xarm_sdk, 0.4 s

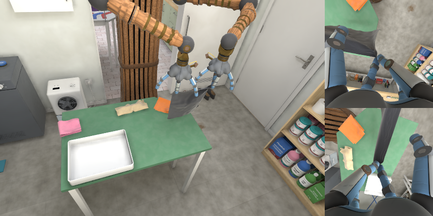R 670 21 1185, 0 -1 -100, 87 -50 0, 0, tips 0 -11 184, 116 0 177, 2 3 181, -115 0 177. L 671 271 1185, 0 0 -100, -87 50 0, 0, tips 0 6 182, 115 0 177, 0 -9 183, -115 0 177. Base. Camera 1398 -402 1860, -64 30 -70, 34 94 9
right.set_servo_cartesian([669.6, 20.6, 1184.5, 179.8, 0.3, 60.1])
right.set_gripper_position(0)
right.move_thumb(0.0, -11.4, 183.6)
right.move_index(115.9, 0.0, 176.8)
right.move_middle(1.5, 3.3, 180.6)
right.move_ring(-115.2, 0.1, 177.0)
left.set_servo_cartesian([670.7, 270.5, 1185.3, 179.8, 0.0, -120.0])
left.set_gripper_position(0)
left.move_thumb(0.0, 5.9, 181.8)
left.move_index(115.4, 0.2, 177.3)
left.move_middle(-0.3, -8.6, 183.2)
left.move_ring(-115.1, -0.3, 177.0)
base.move(0.0, 0.0, 0.0)

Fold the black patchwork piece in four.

right.set_servo_cartesian([669.6, 20.6, 1184.6, 179.7, 0.3, 60.1])
right.move_thumb(0.0, 14.2, 168.9)
right.move_index(116.2, 0.0, 176.7)
right.move_middle(0.2, -22.7, 164.0)
right.move_ring(-115.8, 0.1, 176.9)
left.set_servo_cartesian([670.7, 270.7, 1185.3, 179.8, 0.1, -120.0])
left.move_thumb(0.0, -14.5, 170.4)
left.move_index(115.2, 0.2, 177.5)
left.move_middle(0.2, 22.7, 164.7)
